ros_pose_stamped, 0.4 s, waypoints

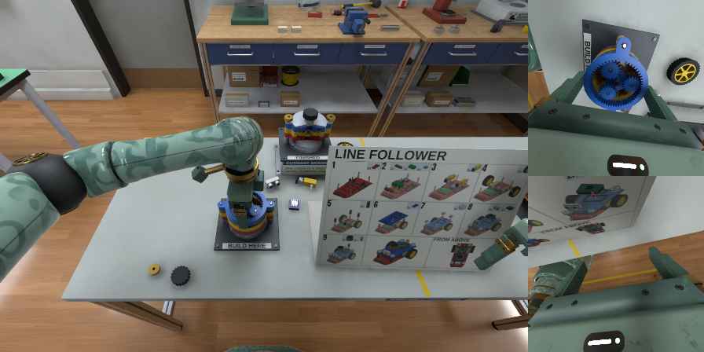R 299 -496 115, -11 0 -99, 1 -100 0, 110. L 446 45 100, 1 -1 -100, 100 -6 1, 103. Base. Head 0 50. Camera 144 0 567, 64 0 -77, 0 -100 0
right_pose: {position: {x: 0.2985, y: -0.4960, z: 0.1151}, orientation: {x: 0.998, y: 0.004, z: -0.056, w: 0.001}}
right_gripper: {position: 0.1100}
left_pose: {position: {x: 0.4458, y: 0.0451, z: 0.0997}, orientation: {x: 0.729, y: 0.685, z: 0.001, w: 0.005}}
left_gripper: {position: 0.1027}
base: {forward: 0.0000, left: 0.0000, turn_left: 0.000}
head: {pan: 0.002, tilt: 0.872}

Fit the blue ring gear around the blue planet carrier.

right_pose: {position: {x: 0.2984, y: -0.4959, z: 0.1151}, orientation: {x: 0.998, y: 0.004, z: -0.055, w: 0.001}}
left_pose: {position: {x: 0.4464, y: 0.0458, z: 0.0905}, orientation: {x: 0.729, y: 0.685, z: 0.002, w: 0.005}}
left_gripper: {position: 0.0927}
base: {forward: 0.0000, left: -0.0001, turn_left: 0.001}
head: {pan: -0.001, tilt: 0.875}
